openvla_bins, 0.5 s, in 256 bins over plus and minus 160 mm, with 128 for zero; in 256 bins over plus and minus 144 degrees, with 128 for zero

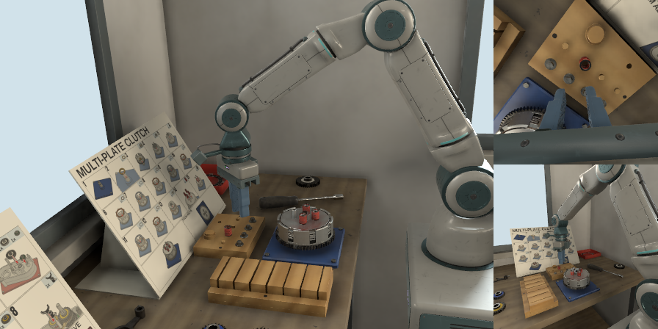R -14 100 1131, 7 93 35, -50 -27 82, 25. Base. Camera 1402, -6 -93 -35

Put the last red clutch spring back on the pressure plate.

108 143 133 128 128 128 58 128 128 128
